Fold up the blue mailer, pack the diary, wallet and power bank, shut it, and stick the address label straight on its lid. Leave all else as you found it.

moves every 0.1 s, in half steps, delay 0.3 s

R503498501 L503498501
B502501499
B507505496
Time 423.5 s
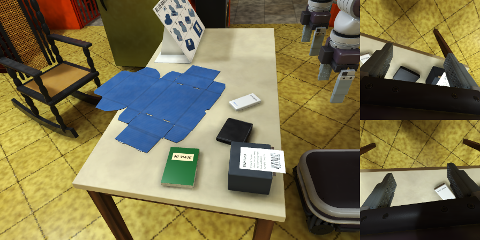C541 R603615461500600500490500401094e634497474 L592613394501600500490500400094e625495397

B513511491
B520516486
B526521482
B532525478
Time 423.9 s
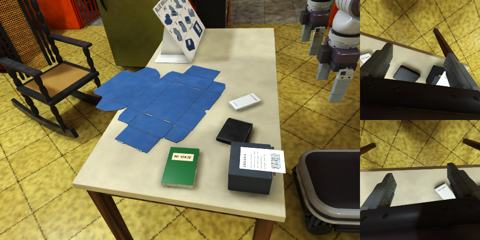C541 R601615461500600500489500401094e631497473 L589613394501600500489500401094e621495395

B538529474
B544533471
B547536469
B551539466
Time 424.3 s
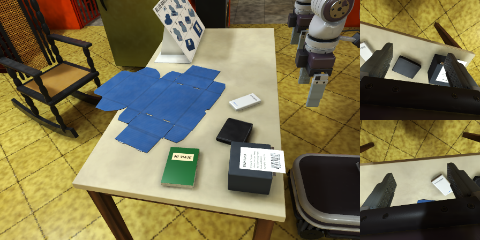C541 R587615457500600500482500402094e619497468 L571613391501600500483500401094e604495391

B553541464
B555542463
B556543463
B557543463
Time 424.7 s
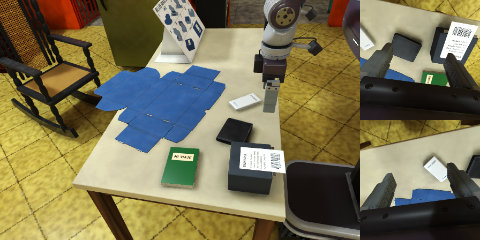C541 R565615453500600500473500404094e598497461 L542613389501600500473500404094e576495386

B556542463
B554541464
B552539465
B549537467
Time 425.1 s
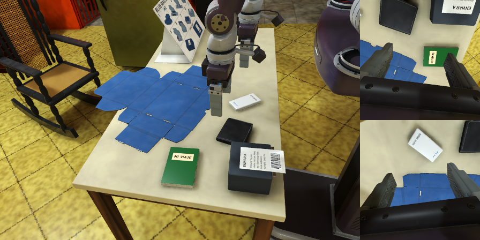C541 R540615452500600500462500408094e574497456 L510613390501600500462500407094e543495384

B544534470
B540531473
B535527477
B528522481
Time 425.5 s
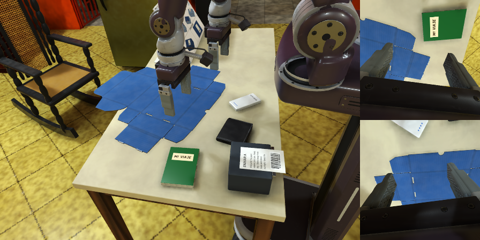C541 R519615453500600500453500412094e553497453 L483613395501600500453500412094e515494385

B522517485
B516512489
B509507494
hold
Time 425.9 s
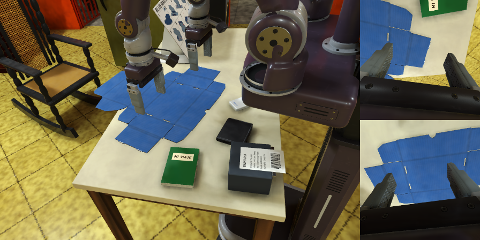C541 R506616455500600500448500415094e540497453 L466613399501600500448500415094e498494387

hold
hold
hold
hold
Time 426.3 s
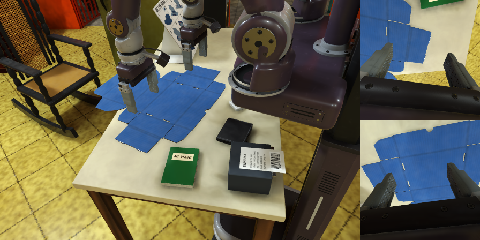C541 R504615455500600500447500415094e538497453 L464613400501600500447500415094e495494387

R494510517 L488514513
R486522537 L477528530
R477536560498500501500 L464544546502500499500
R469546576497500503490 L451558559504500499483
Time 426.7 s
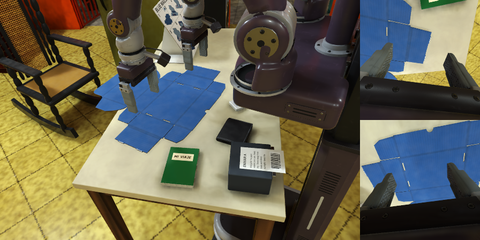C541 R503616456500600500447500415094e537498454 L463614400501600500447500415094e494496388

R467550583497500503500 L447564565506500498500
R467550583497500503487 L445564565506500500467
R466550581497500503500 L447562563506502500500
R466550581497500503486 L447564563508502499483
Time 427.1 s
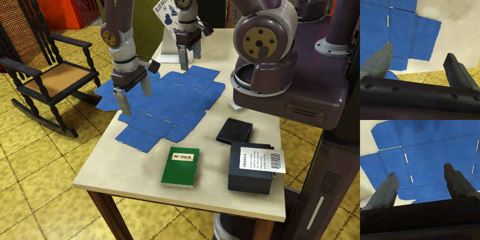C541 R497626471499600497447497415084e529507464 L453626412503600501447503415077e483508396

R467550583 L445564563
R465550584500500504487 L447562563506500500500
R465550584498500505500 L457550550
R465548579498502505500 L470536535
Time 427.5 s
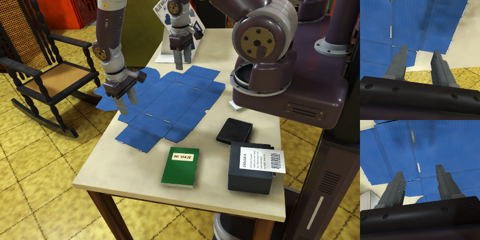C541 R489637489498600494447494415057e524520477 L441641426505600505447507416044e474526404

R473538564 L485516518503500503500
R481526547501500502500 L496502506
R492512524 L500496500
hold
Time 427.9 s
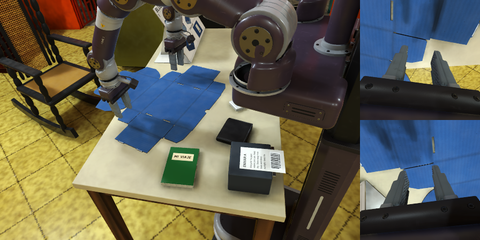C541 R482647505496600492447491416044e522535488 L434649434505600506447508416044e471539408

R500498500
hold
hold
hold
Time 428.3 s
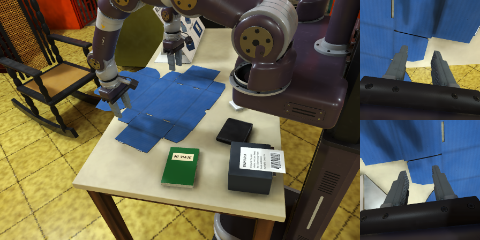C541 R481649509496600492447491416044e521538490 L434649434505600507447509416044e471538408

hold
R502496499 L502496499
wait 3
R503504501 L502506499
R503512503 L502514499
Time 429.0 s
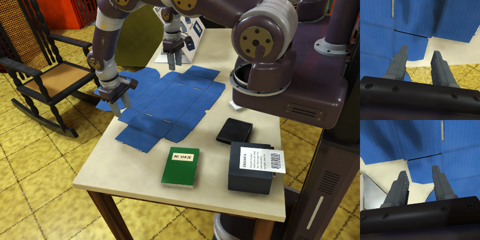C541 R481649509496600492447491416044e521538490 L434649434505600507447509416044e471538408

R502522506 L498524501
R501530508 L496530501
R502532510501502502500 L498534501500502500500
R502530510 L498532501
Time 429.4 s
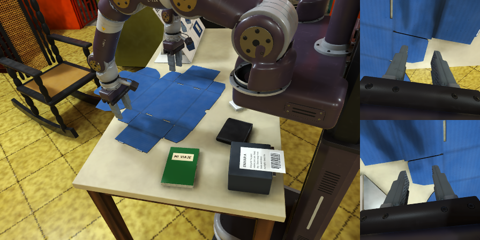C541 R481652510496600492447491416044e521541490 L433652434505600507447509416044e470541408

R503524507 L500526500
R502516506 L500518500
L500508500
hold
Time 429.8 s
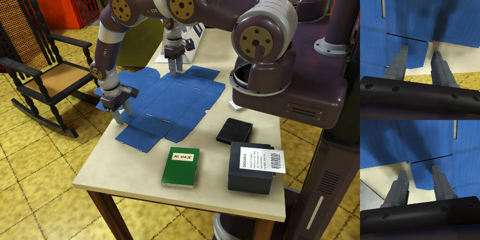C541 R481659512495600492446491416044e521547492 L433659434505600507446509416044e469548408

hold
R495502493 L507502506
R493500486 L512500515
R489500483 L513500519
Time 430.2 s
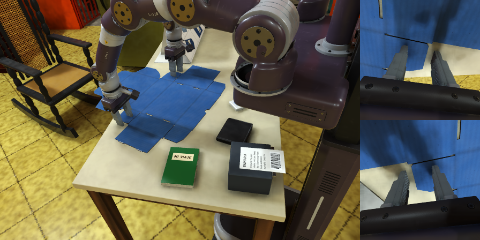C541 R481659512495600493446491416043e521548492 L432660435505600507446508416044e469549409

R491500482 L512500515
L509500507
hold
hold
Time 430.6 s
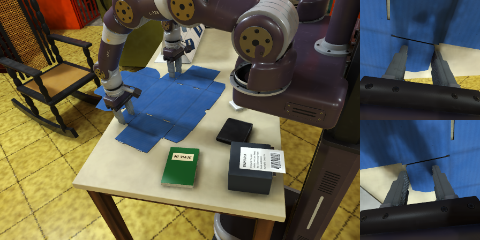C541 R479659510495600493446492416046e520548490 L434660437505600506446508416046e470549410

R496498491 L507498506
R496496491 L507496506
R496492491 L507492506
R496488491 L508488505
R496480489 L509482507506500498500
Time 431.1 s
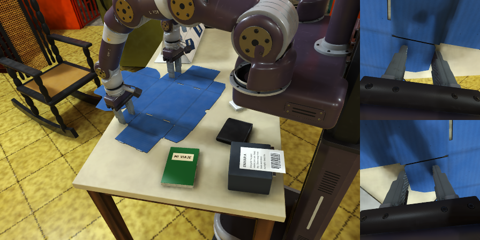C541 R479659510496600494446493416046e520548490 L434660437504600506446507416046e470549411

R495474487495500504500 L508474510
R494472485 L511472513506500498500
R494472483494500502500 L512472515
R491474482494500502500 L512476515505502496500
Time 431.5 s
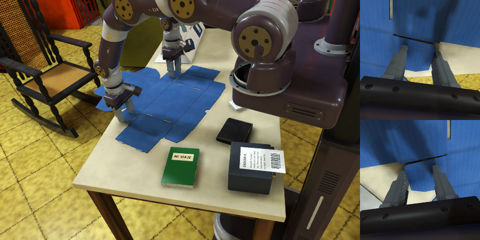C541 R479656509496600494446492416046e520544490 L434657437504600507446508416046e471545410

R493478486493500505500 L511478513507502495500
R502486499489500506500 L502486499511500494500
R512498515489500506500 L491498482511500494500
R519516527491500505500 L482516470509500495500
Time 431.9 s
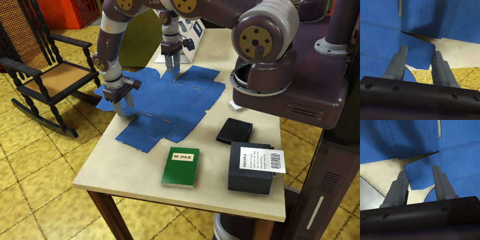C541 R478650508495600492446491417045e520540489 L435651439505600508446509417046e472540410

R522532530495500504500 L482532468
R516538520497500503500 L488538479504500499500
R507534506 L497532493
R497522493 L507520506
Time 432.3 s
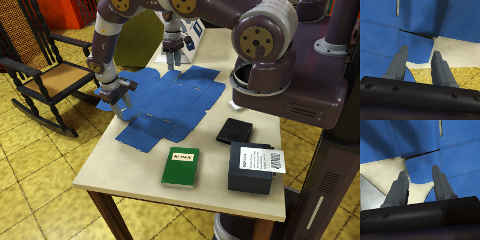C541 R480652512491599486446484417044e523543494 L433653435509599514446516417044e468544405

R490508480 L515508518
R488500474 L517500522
R488500474 L517500522
R492498484
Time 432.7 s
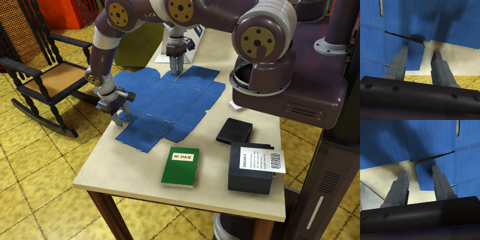C541 R481658512490598485446482417044e523548494 L433659435509598515446518418044e468549406

L507500506
hold
hold
R497498493 L507496506503500497500
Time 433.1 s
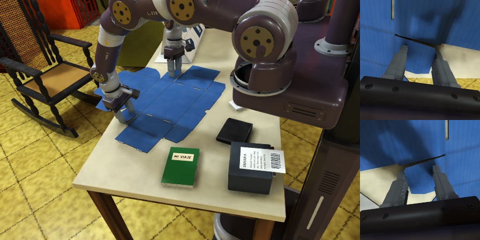C541 R479658509491599486446483417046e521548493 L434659437509599514446517417046e469549408

R497492493495500504500 L507492506505500496500
R496486491491500505500 L507486508509500495500
R496482491489500506500 L507482508511500494500
R495478487488500507500 L509478512512500491500
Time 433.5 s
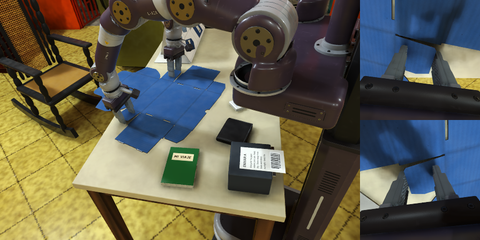C541 R479657509490598486446483417046e522547493 L434658438509598515447517417046e469548407

R493474486486500509500 L511474513512500491500
R490472480486500509500 L514472516514502491500
R487474477486500507500 L517474522514502491500
R486474473489500506500 L518476525511500494500
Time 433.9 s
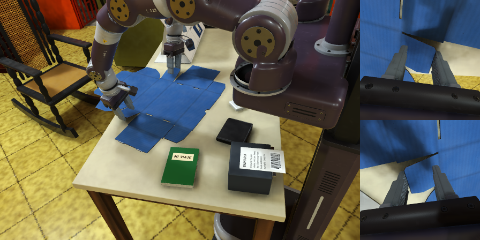C541 R478652508486597479447474419045e523544494 L435653439513597521448525419045e468545406

R482474468493500505500 L522476530507500495500
R475476456 L531476542
R469478445 L537476552
R464484439 L541484557502500499500
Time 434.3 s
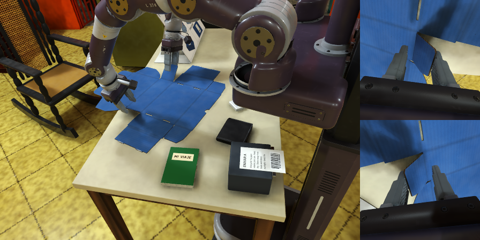C541 R474647502482594472449467421044e523541493 L439648444518594528449533421044e469542406

R465494441500500500488 L541492557502500499488
R472510453502500499500 L532510546498500501500
R482528468506500498482 L520528531495500504493
R489538481507500497500 L513540517493500505500
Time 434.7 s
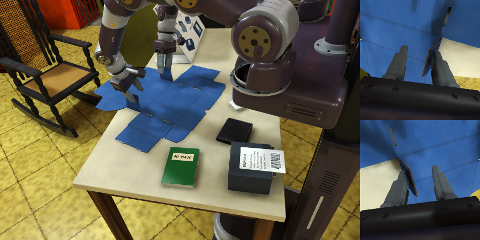C541 R467644490482594472449467421044e519539485 L447645456518594528449534421033e475539413

R494542489507500495500 L510542509493500505500
R498538494507500495500 L507538506494500507500
R500530494507500497500 L504530505494500507500
R500516496506500498500 L503516501
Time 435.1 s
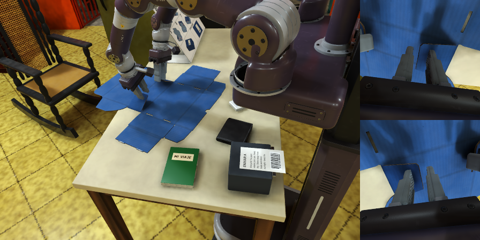C541 R464652486485596476448472420026e515545481 L450653461516596523448528419026e477545419

R502502499502500499504 L502502499498500501504
R502488499 L502488499
R503476501500500500510 L501476497500500500510
R506458504504500499500 L498458494497500503500
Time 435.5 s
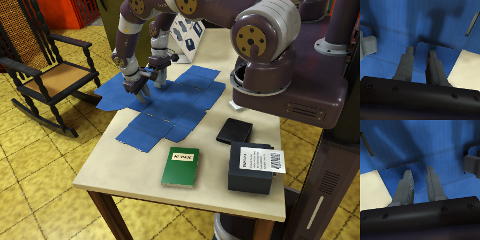C541 R463656485487597480447476419030e514548479 L450657462513597520447524419030e478548420

R510448509507500495504 L495448487495500504504
R516450520507500495500 L489450476493500505500
R523460532507500495500 L481460467491500505500
R529474543509500495500 L473474457491500505500
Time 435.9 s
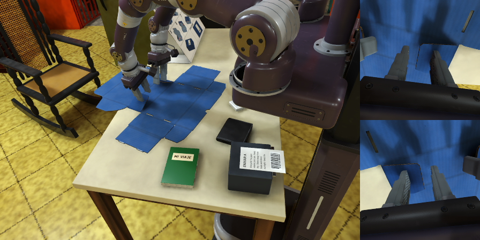C541 R464648486488598482447479418044e515541479 L449649461511598518447522418044e479541420

R530482546509500495500 L471482451493500503500
R525474533 L481474460494500502500
R526462518501500497500 L495462470496500501500
R549464501500498496500 L520464456496500500500
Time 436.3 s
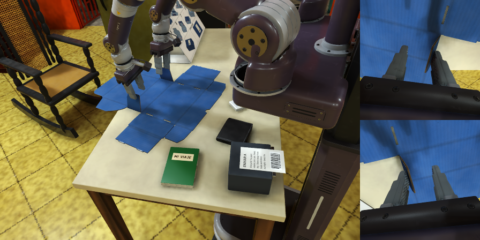C541 R470642495491599488446485417044e518535481 L444643452508599513446515417044e477535416

R577478488500500496500 L544478435
R593496480500500496500 L557496425496500500500
R597510474500500496500 L563510423495500498500
R596516472500500494500 L564518425495500498500
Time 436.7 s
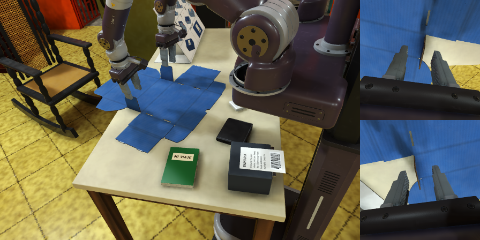C541 R480636496493599488446487417044e523525482 L447637442508599511446513417044e479525411

R595518473500500494500 L564520425495500498500
R596518472500500494500 L566518424495500498500
R596518472 L565518422495500498500
R595522473500500496500 L564524425495500498500
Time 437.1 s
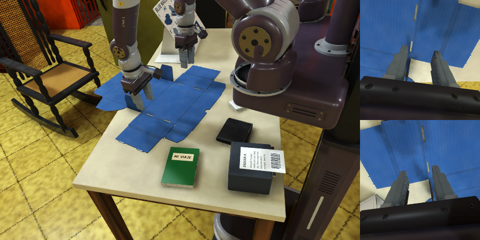C541 R500639490496599489446488417044e528520482 L460640426509599508446511416044e481520406

R587532476500500496500 L559534429495500498500
R565558484500500496500 L541558449495500498500
R540576493500500496500 L522574468
R519560499 L509560484497500499500
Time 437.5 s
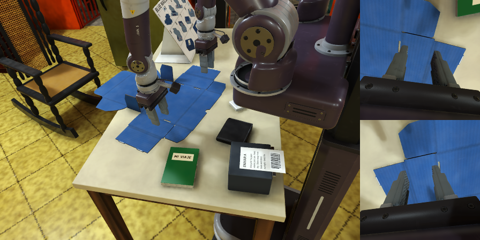C541 R519645485499599489445490417044e534520482 L473646410510599505447510416044e482521400

R506532500499500498500 L504534494
R504518499 L504518499
R503516497 L504516499
R502510499
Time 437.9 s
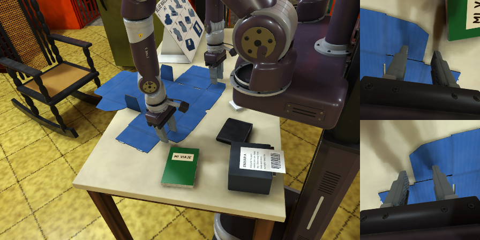C541 R524657484502599488445491417044e533532484 L476658406512599503447509416044e480532399

L500508500
hold
hold
R496504491 L505504507
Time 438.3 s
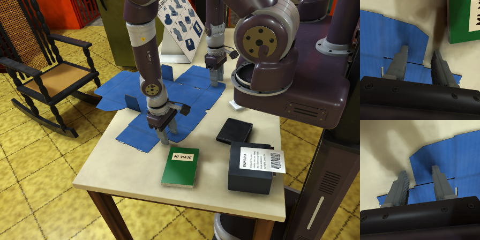C541 R525659484501599489445491417044e533533484 L476659406510599503447508416044e480533400

R492502484 L510502515
R489502481 L513502519
R489502483 L511502517
R491502488
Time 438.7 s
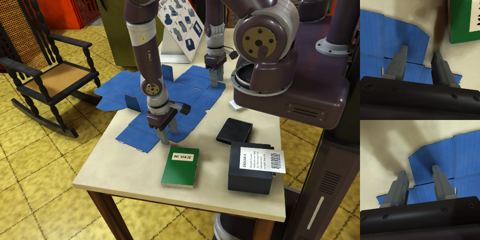C541 R524659483502599490445492417045e532533483 L477659407510599503447508416044e480533401

hold
hold
R496500495 L505500507
R495498493 L505498509
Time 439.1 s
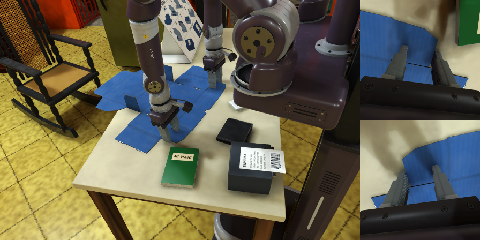C541 R523659481502599490445493417045e531533481 L478660409510599502447507416046e481533403

R495494493 L505494507
R495488493 L505488507
R495480491 L507480508505500496500
R494476489495500504500 L508476510
R493472488 L509472512505500496500
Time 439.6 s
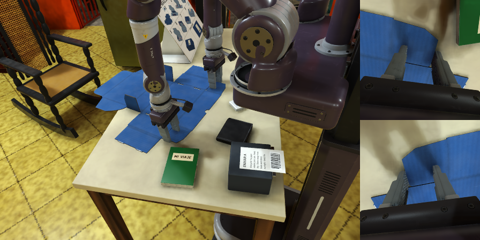C541 R523658481502599490445493417046e531532481 L478659409510599502447507416046e481532403

R493472486494498502500 L510472515
R492474484493498503500 L511474517505500496500
R493478486491500504500 L509478514507500495500
R500484500489500506500 L500486500510498492500
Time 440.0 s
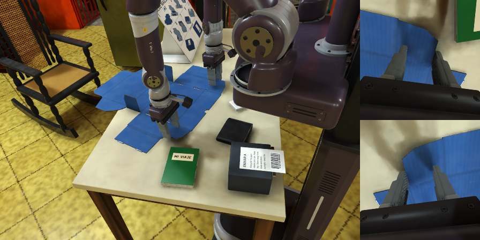C541 R522653480501599490445492417046e532527480 L479654410511599503446508416047e483527402

R511496517489498506500 L489496483512498491500
R517516528491500505500 L481514471509500495500e475518462
R521534528493500505500 L482532468506500498500
R516538520e503538531 L488540479
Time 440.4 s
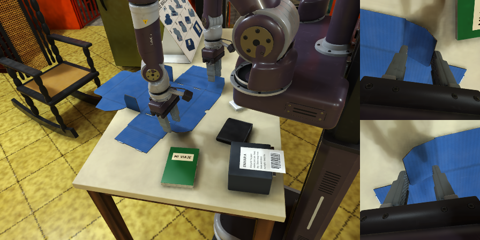C541 R522649480499599485445487417044e536525481 L479650410514599506447513416044e484525398

R507532506 L495534493502500499500
R496522491 L505522509
R489508481 L513508519
R486502475500500500500 L519502523
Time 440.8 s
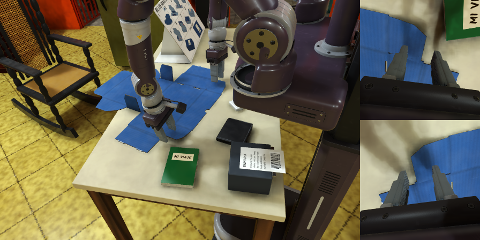C541 R525656485497598481446482418044e538533487 L475657405516598510447517417044e479533394

R487502477 L517502523
R491502486 L512502515
L505502509
hold
